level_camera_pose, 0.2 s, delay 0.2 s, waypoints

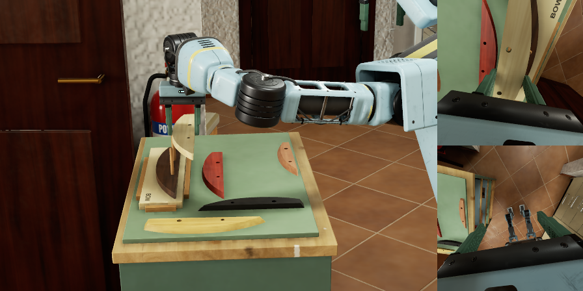R 436 404 1992, 0 100 0, 90 0 44, 110. L -107 598 1711, -3 100 1, -100 -3 -1, 56. Base. Camera 737, -1 35 94, 100 3 0
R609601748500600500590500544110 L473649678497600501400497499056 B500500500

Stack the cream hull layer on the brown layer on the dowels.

L462650678497600501400497499046
